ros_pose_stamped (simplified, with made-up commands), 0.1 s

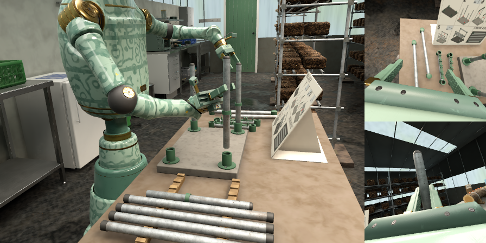R 534 -221 298, 67 -56 49, -64 -77 0, 21. L 476 456 277, 57 -15 -81, -26 -97 0, 110. Base. Camera 665 -1134 483, -28 91 -30, 96 28 -4
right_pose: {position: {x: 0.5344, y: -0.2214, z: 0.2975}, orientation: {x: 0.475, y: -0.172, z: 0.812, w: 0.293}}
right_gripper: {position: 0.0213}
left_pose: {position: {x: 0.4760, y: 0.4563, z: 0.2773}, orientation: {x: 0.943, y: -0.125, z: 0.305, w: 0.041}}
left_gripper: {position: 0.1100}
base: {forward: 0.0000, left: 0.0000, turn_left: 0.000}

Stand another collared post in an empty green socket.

right_pose: {position: {x: 0.5342, y: -0.2220, z: 0.2881}, orientation: {x: 0.475, y: -0.171, z: 0.812, w: 0.294}}
right_gripper: {position: 0.0004}
left_pose: {position: {x: 0.4760, y: 0.4560, z: 0.2774}, orientation: {x: 0.943, y: -0.125, z: 0.305, w: 0.041}}
